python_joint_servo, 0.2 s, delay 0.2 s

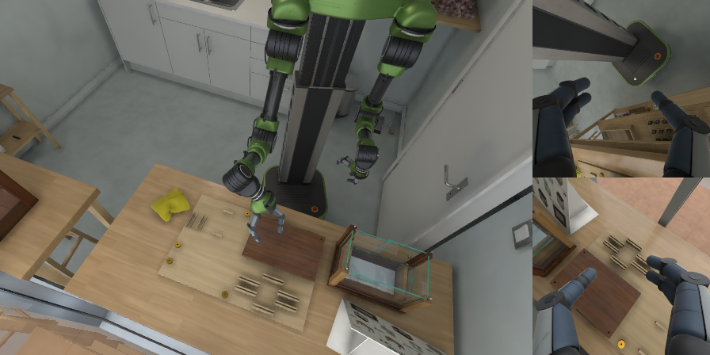R joints 17 28 94 55 -109 59, 691 -266 1122, 63 20 -75, 39 -92 8, 69, tips 0 -44 145, 12 42 147, -12 43 147. L joints -17 -12 123 -10 -112 -135, 292 125 947, -52 -21 -83, 67 50 -55, 85, tips 0 52 146, 12 -50 146, -12 -50 147. Torso joints 716. Base. Camera 1062 -332 2038, -55 5 -83, 1 100 6
right.servo_j([0.301, 0.489, 1.648, 0.969, -1.910, 1.030])
right.gripper.move(0.069)
right.move_thumb(0.000, -0.044, 0.145)
right.move_index(0.012, 0.042, 0.147)
right.move_middle(-0.012, 0.043, 0.147)
left.servo_j([-0.296, -0.210, 2.147, -0.179, -1.948, -2.357])
left.gripper.move(0.085)
left.move_thumb(0.000, 0.052, 0.146)
left.move_index(0.012, -0.050, 0.146)
left.move_middle(-0.012, -0.050, 0.147)
torso.move(0.716)
base.move(0.000, 0.000, 0.000)

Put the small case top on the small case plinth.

right.servo_j([0.415, 0.444, 1.717, 1.193, -1.878, 1.541])
right.gripper.move(0.070)
right.move_index(0.012, 0.043, 0.147)
left.servo_j([-0.336, 0.104, 1.950, -0.211, -1.964, -2.129])
left.move_thumb(0.000, 0.052, 0.145)
left.move_index(0.012, -0.051, 0.146)
left.move_middle(-0.012, -0.051, 0.146)
